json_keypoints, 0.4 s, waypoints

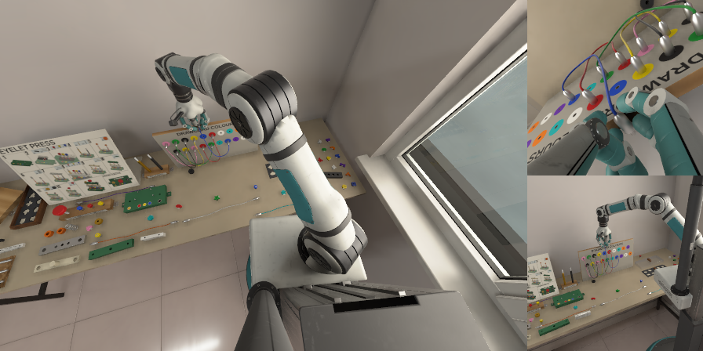R 581 418 275, 5 1 -100, 98 18 5, 38, tips 0 28 100, 15 -5 146, 16 22 146, -16 21 146, -16 -5 147. Base. Camera 8 184 837, 48 -4 -88, -8 -100 0
{"arm": {"points": [574.5, 416.6, 395.2, 552.2, 412.2, 273.8, 609.3, 422.9, 276.8], "thumb": [0.0, 28.1, 100.2], "index": [15.4, -4.9, 146.4], "middle": [15.6, 21.6, 146.2], "ring": [-15.8, 21.4, 146.4], "little": [-15.8, -4.8, 146.8]}, "base": [0.0, 0.0, 0.000]}

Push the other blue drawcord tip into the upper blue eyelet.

{"arm": {"points": [543.0, 411.0, 384.4, 550.9, 412.3, 261.2, 605.1, 422.5, 278.4], "thumb": [0.0, 27.9, 100.8], "index": [16.1, -4.8, 146.5], "middle": [15.3, 21.5, 146.3], "ring": [-15.6, 21.3, 146.4], "little": [-16.2, -4.4, 146.3]}, "base": [0.1, 0.0, 0.000]}
